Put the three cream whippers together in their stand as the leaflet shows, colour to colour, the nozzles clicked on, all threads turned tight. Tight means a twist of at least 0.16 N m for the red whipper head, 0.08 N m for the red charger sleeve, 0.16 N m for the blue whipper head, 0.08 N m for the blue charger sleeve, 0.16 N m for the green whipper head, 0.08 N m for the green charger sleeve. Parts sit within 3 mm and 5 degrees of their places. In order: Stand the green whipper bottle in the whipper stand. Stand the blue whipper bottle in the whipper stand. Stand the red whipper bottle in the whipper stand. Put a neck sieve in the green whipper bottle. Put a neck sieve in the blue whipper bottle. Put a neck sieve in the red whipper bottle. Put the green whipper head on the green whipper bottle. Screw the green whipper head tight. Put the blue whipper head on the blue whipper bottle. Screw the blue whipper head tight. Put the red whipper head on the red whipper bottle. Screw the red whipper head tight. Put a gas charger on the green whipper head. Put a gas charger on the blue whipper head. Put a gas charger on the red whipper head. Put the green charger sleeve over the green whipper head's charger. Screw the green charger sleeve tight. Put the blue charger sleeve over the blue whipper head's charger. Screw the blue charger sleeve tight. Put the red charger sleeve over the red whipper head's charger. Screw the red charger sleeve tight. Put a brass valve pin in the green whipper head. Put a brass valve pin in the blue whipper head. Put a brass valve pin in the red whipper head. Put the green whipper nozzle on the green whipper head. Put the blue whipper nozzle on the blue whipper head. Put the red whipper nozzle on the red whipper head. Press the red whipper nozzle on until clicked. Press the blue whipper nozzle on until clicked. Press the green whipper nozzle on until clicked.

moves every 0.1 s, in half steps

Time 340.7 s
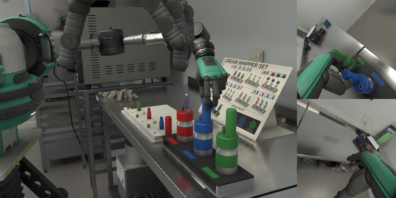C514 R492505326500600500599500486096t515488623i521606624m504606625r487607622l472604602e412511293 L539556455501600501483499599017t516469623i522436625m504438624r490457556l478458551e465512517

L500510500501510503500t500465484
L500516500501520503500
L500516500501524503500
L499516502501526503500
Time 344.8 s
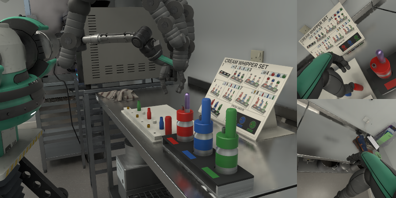C514 R492505326500600500599500486096t515488623i521606624m504606625r487607622l472604602e412511293 L518559510500600498408499460035t515478624i524428626m507428625r490460566l478461560e423510547

L483566543499450502500e503504499
L486582538
L488588530502492501500
L491576516
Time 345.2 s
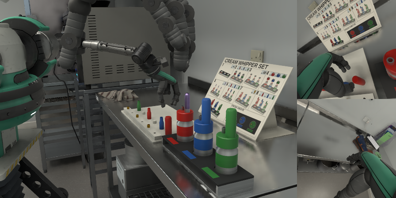C514 R492505326500600500599500486096t515488623i521606624m504606625r487607622l472604602e412511293 L515574517499600498419498441035t515478624i524428626m507428625r490460566l478461560e422512548

L497546505500500500500
L500520500
L500504500
hold
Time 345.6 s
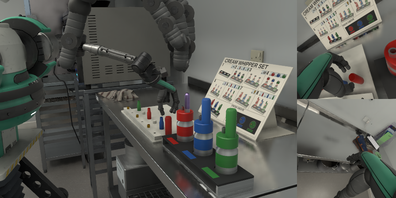C514 R492506326500600500599500486096t515488623i521606624m504606625r487607622l472604602e412511293 L514580518499600498419498441035t515478624i524428626m507428625r490460566l478461560e422514548

hold
L501518498503498499500
L504536497504498500500
L504544497
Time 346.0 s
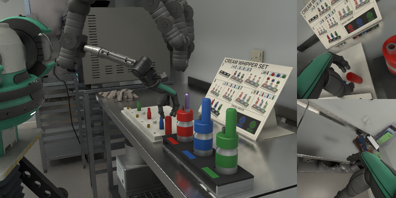C514 R492505326500600500599500486096t515488623i521606624m504606625r487607622l472604602e412511293 L515585518499600500420499440035t515478624i524428626m507428625r490460566l478461560e423514547

L503536499
L498524499
hold
hold
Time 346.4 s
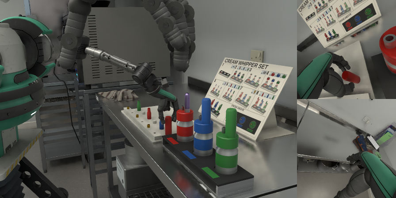C514 R492505326500600500599500486096t515488623i521606624m504606625r487607622l472604602e412511293 L515589518499600500420499440035t515478624i524428626m507428625r490460566l478461560e425515547

hold
hold
Lt500496500i500506500m500505500
hold
Lt500496500i500506500m500505500
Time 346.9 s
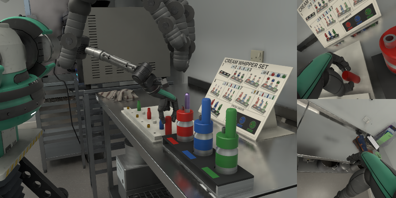C514 R492505326500600500599500486096t515488623i521606624m504606625r487607622l472604602e412511293 L514589518499600500420499440027t515475624i524433626m507432625r490460566l478461560e425515547

Lt500497500i500506500m500506500
Lt500497500i500506500m500505500
Lt500497501i500506500m500506500
Lt500499500i500502499m500501499
